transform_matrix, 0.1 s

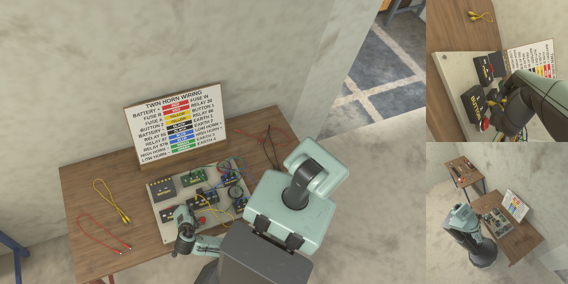R 75 358 75, 56 -19 -80, 39 92 5, 0, tips 23 42 129, 25 65 131, 8 55 75, -13 52 67. Base. Camera -411 11 1574, 49 26 -83, 51 -86 3
matrix: -0.730 0.386 0.564 0.075 0.340 0.921 -0.190 0.358 -0.593 0.053 -0.804 0.075; gripper: 0.000; thumb: 0.023 0.042 0.129; index: 0.025 0.065 0.131; middle: 0.008 0.055 0.075; ring: -0.013 0.052 0.067
base: 0.000 0.000 0.000

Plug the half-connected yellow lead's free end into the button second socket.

matrix: -0.724 0.386 0.572 0.078 0.336 0.921 -0.196 0.358 -0.603 0.050 -0.796 0.073; thumb: 0.024 0.048 0.127; index: 0.026 0.059 0.128; middle: 0.008 0.054 0.075
